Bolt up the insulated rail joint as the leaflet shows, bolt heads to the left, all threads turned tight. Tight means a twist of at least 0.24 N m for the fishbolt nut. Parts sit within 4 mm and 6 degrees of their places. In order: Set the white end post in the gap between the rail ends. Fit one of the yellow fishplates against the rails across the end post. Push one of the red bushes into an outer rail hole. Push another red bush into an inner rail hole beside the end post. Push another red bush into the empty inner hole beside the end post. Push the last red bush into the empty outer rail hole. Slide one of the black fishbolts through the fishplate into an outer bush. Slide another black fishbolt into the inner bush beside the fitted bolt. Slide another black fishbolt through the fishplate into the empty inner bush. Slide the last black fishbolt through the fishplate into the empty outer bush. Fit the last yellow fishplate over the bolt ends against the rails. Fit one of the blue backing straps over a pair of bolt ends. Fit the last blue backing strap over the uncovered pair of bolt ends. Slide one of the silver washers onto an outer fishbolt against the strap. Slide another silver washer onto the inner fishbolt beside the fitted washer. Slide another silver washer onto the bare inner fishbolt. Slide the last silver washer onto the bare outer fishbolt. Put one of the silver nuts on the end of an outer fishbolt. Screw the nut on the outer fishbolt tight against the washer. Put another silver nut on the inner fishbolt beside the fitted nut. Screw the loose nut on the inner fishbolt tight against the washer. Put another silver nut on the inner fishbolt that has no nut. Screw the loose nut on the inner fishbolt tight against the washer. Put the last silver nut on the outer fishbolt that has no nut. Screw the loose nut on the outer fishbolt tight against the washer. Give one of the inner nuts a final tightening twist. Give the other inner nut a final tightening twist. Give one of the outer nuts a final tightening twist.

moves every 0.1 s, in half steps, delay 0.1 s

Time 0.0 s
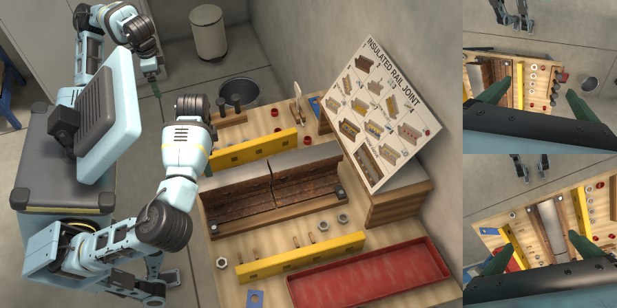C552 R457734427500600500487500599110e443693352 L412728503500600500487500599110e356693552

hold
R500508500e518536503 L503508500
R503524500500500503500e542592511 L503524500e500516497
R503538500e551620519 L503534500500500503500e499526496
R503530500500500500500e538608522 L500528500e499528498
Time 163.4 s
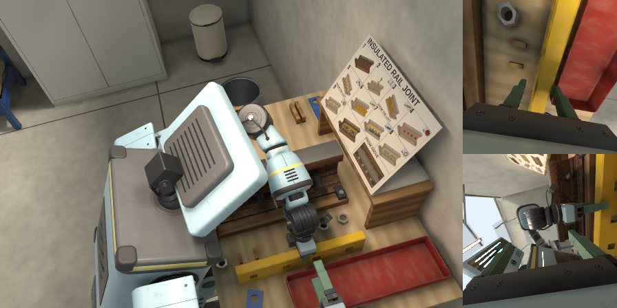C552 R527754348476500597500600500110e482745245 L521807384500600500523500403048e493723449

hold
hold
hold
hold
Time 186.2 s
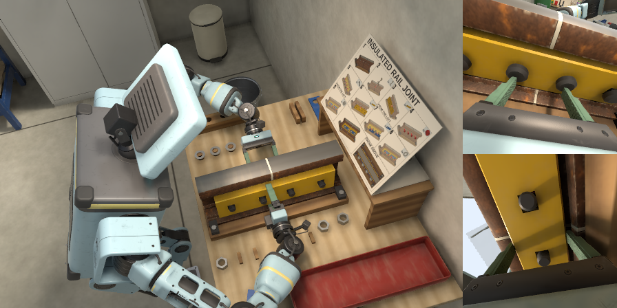C552 R499802435475504597501600496099e476772320 L495804463521542412403500477091e419768552

R493498495504500502511
R493496498
R495496497
hold
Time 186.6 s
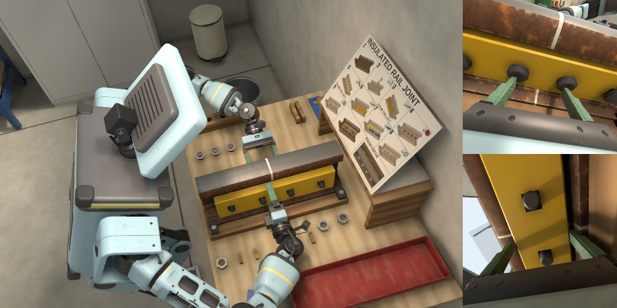C552 R499801435475502597501600498110e476773320 L496804463521542412403500477091e419768552

hold
R496502490501500502500
R500502482
R503500476
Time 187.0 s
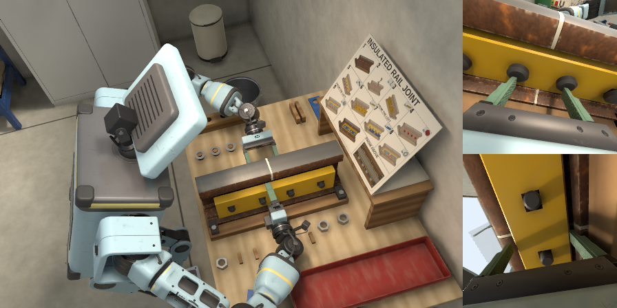C552 R498801435475502597501600498110e475773319 L496804462521542412403500477091e419768551

R506502473
R506502476
R506500479
hold
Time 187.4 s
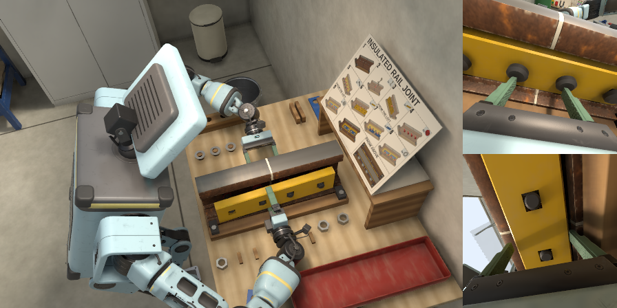C552 R499801431475501597501600499110e474773317 L496804462521542412403500477091e419768551

hold
hold
R500500497
R500502500501500502474
hold
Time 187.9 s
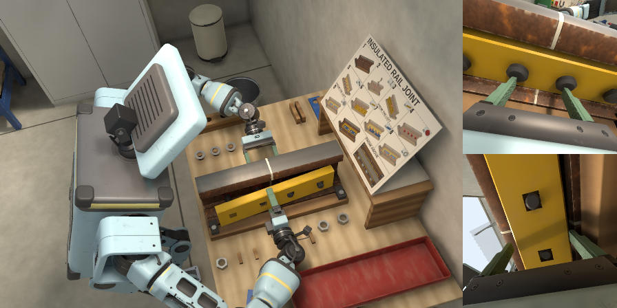C552 R499802430475502597501600499110e474772317 L496804462521542412403500477091e419768551

hold
hold
hold
hold
R497490500501504502500
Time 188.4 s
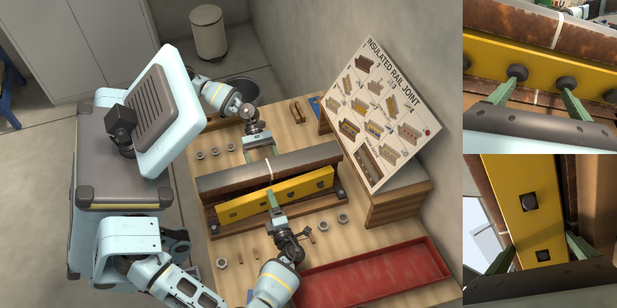C552 R499803430475502597501600498099e474773317 L496804462521542412403500477091e419768551

R497488500501508502500
R497488500504510502500
R498488501504508502500
R498488501503508500500
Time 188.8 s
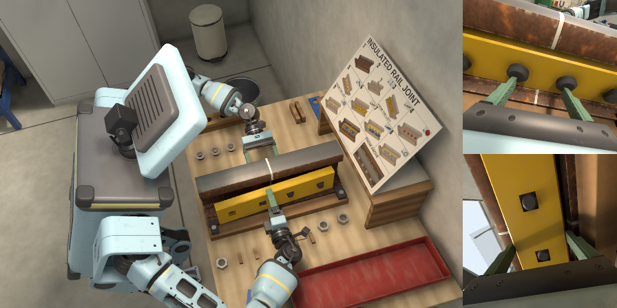C552 R499803431479503598501600497099e473773316 L496804462521542412403500477091e419768551

R498488504503508500500
R498488510
R496488514506504500500
R495488518e506504510
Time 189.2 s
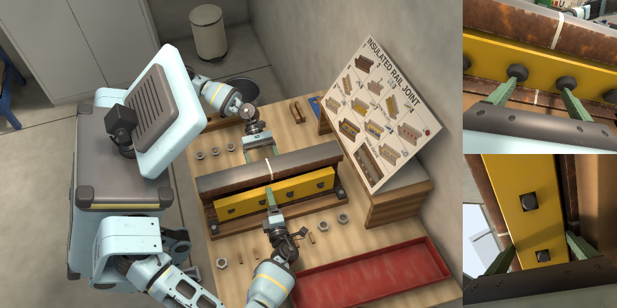C552 R499803432483504598501600496099e472773315 L496804462521542412403500477091e419768551

R492488521
hold
hold
R494490508
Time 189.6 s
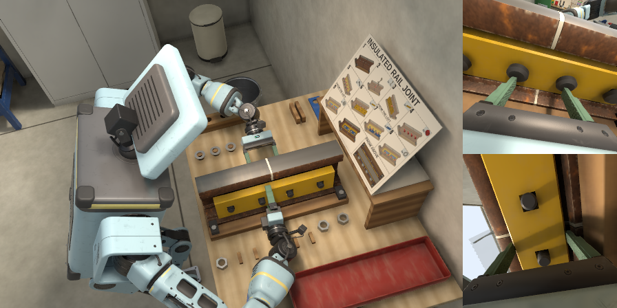C552 R498803434484504599501600496099e473773316 L496804462521542412403500477091e419768551

hold
hold
R494490511
R492490515
R491494514503498500500
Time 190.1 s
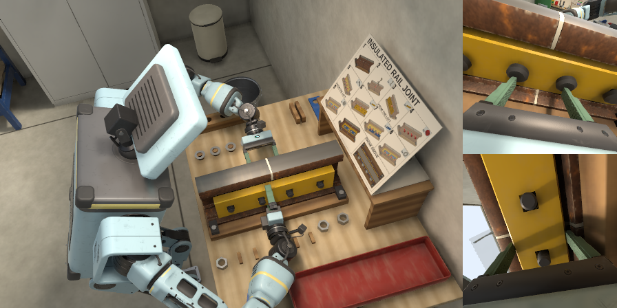C552 R498803435484503599501600497099e473773316 L496804462521542412403500477091e419768552

R492498512
hold
hold
R492498512506498500511
R492500512
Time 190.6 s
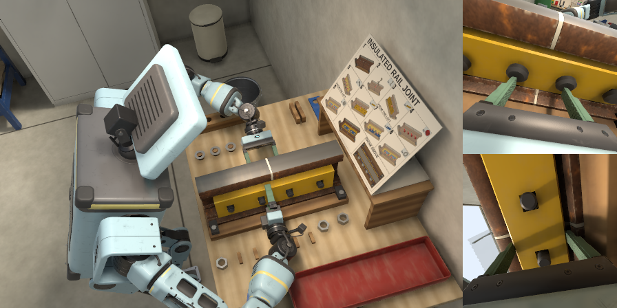C552 R498802435484504599501600496099e474773317 L496804462521543412403500477091e419768551

hold
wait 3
R492510509
R493510504
R496510498
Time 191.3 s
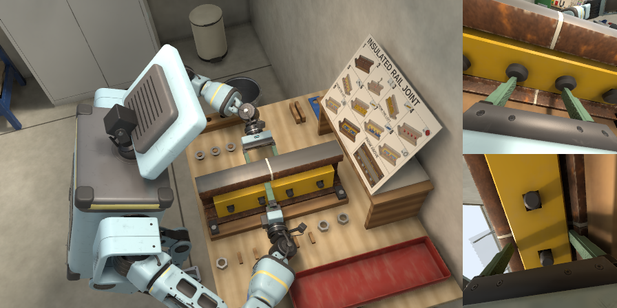C552 R498801435484504599501600496109e474773317 L495804462521542412403500477091e419768551

R496510495
R498510491
R498510489
R498510489
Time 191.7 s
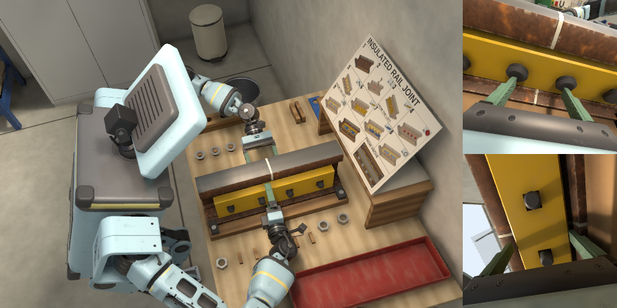C552 R498801434483502599501600498110e473774317 L496804462521542412403500477091e419768551

hold
hold
hold
R502508490
R504508483
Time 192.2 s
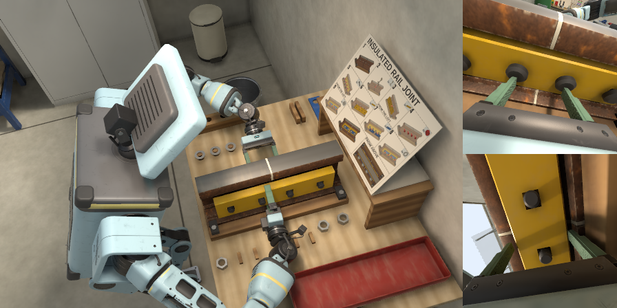C552 R498802433483501599501600499109e473774316 L495804462521542412403500477091e419768551

R506508479
R506508479
hold
hold
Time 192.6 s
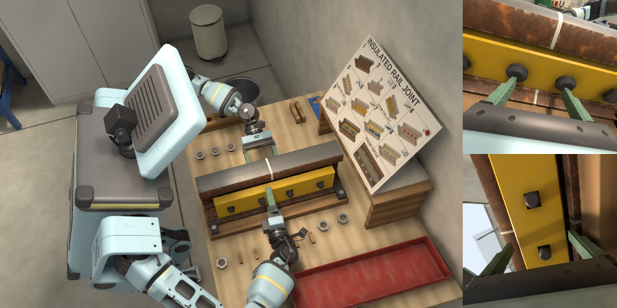C552 R499802431483501599501600499109e472774314 L495804462521542412403500477091e419768551

R502508493
hold
R503508495497498500471
R509506498497496500500
R516504500497492500460
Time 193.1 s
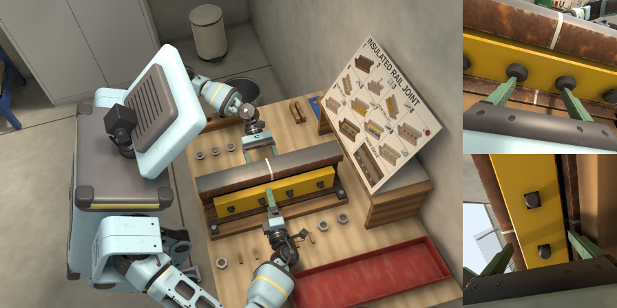C552 R499802430483501598501600500108e472774314 L495804462521542412403500477091e419768551

R518500503497490500460
R517500504497490500471
R509498511500494500500
R499500517
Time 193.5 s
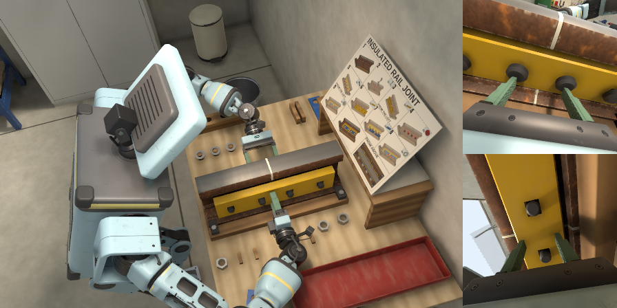C552 R502802431476502597501600498051e475772318 L496804462521542412403500477091e419768551

R494502521
R494502521
R491502526
R491502532
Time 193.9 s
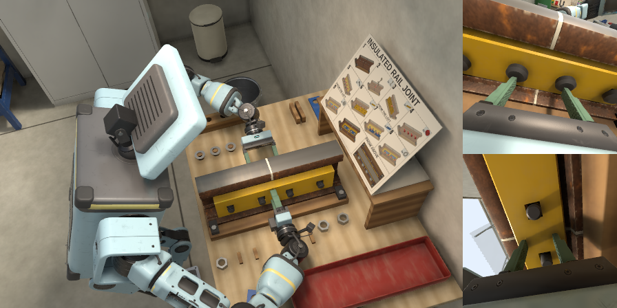C552 R502802433475502597501600498050e476773320 L495804462521543412403500477091e419768551

R489502536
R489502539
R488502535
hold
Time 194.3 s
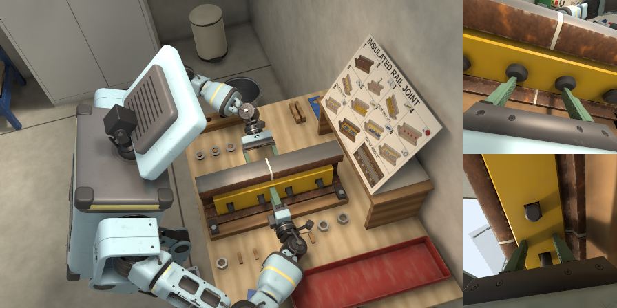C552 R502802436476503597501600497050e477773322 L495804462521543412403500477091e419768552

R491500524
hold
hold
hold
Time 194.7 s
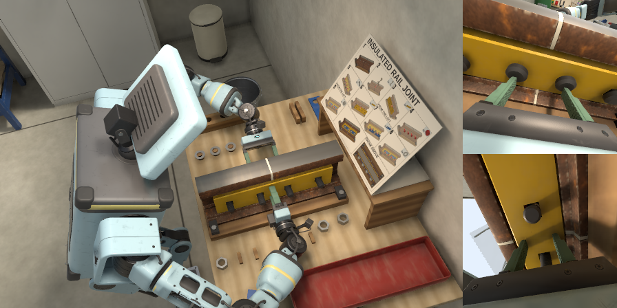C552 R502802437475501597501600499050e477774323 L496804462521543412403500477091e419768552

R499500469495496497500e497476479 L508494527
R505500418489492491500e488456450 L521486561499498498505
R499502392480486477500e483440435 L549484568500498500500
R480506398472478468503 L573488550500500500504
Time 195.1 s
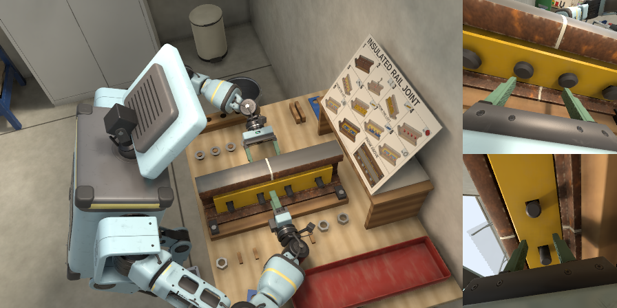C552 R502802429473505596504600496050e476770318 L498802469522542412403500476096e418767552

R474504406468474467500 L585488540
R470506412467474465500 L583494534
R469506413467472462500 L561512505
R470506412467472462505 L533528477
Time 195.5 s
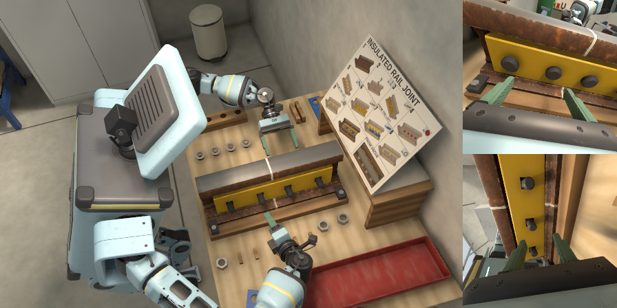C552 R497803408461533586530593478053e472757306 L515800478521542412403500477100e428768545

R472506410467472465500 L514524477
R472504410467472465500
R473504409468472464500e460464463
R476504409468472464504e458466465
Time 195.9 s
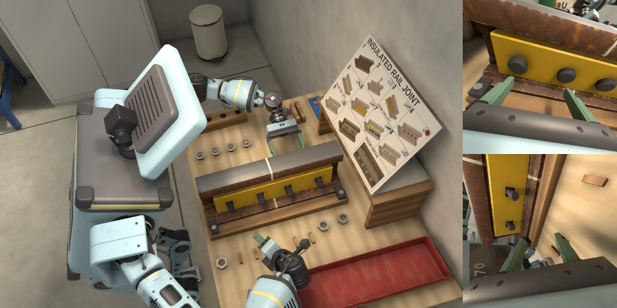C552 R491804389459563566558574466058e465747298 L520804475521542412403500477100e433770541

R476504409467472465500
R476502409467472465500 L499502498
R478500408467472465500
R478500408467472465504
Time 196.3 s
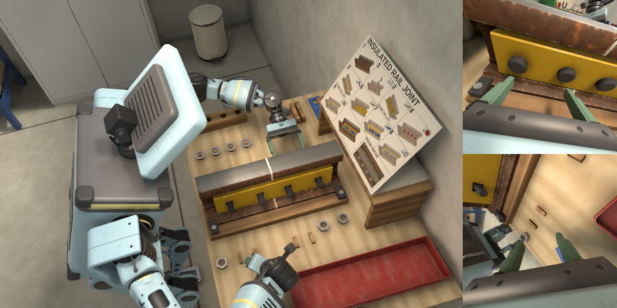C552 R486805369468586540582547466062e454742290 L519804475522542412403500476100e433770541

R479498409467472465500
R482500409468474464500
R483512417471476467500
R486522430473478473500
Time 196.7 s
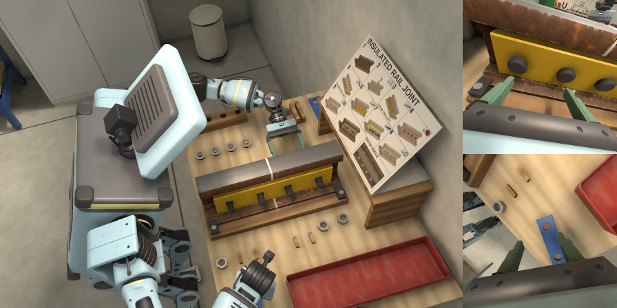C552 R481805349488598513596515477066e440743282 L519804475522542412403501476100e433770541

R493516458484486485500
hold
R500502500499500498500
hold
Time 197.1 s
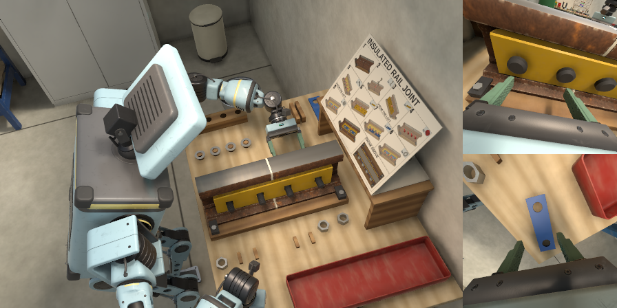C552 R479807339500600501599500486066e431744279 L519804475522542412403501476100e433770541

hold
hold
hold
R502500499 L503502500
R502502499
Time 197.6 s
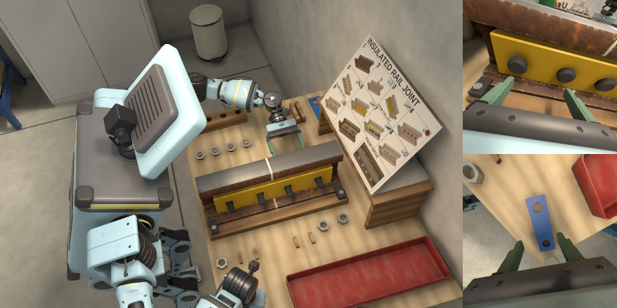C552 R479808340500600500599500486066e432744279 L519804475522542412403501476100e433770541

L502500499
hold
hold
hold
R503536497
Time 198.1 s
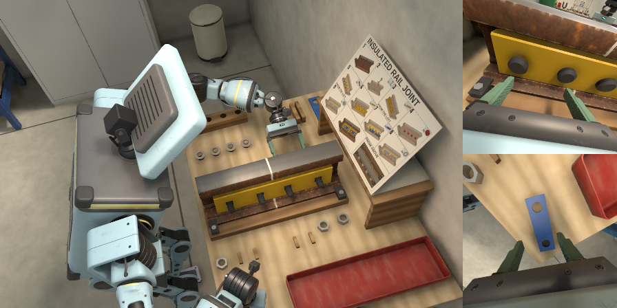C552 R479808339500600500599500486066e432744279 L520804475522542412403500476100e433770540

R506570498500498500500
R506576498
R504566499
R502554499500500500500
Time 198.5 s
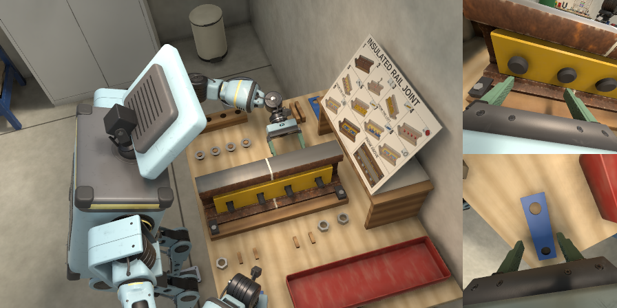C552 R480819339500600500599500487066e434745280 L520804475522542412403501476100e433770540

R500542500
R500522500
R500506500
hold
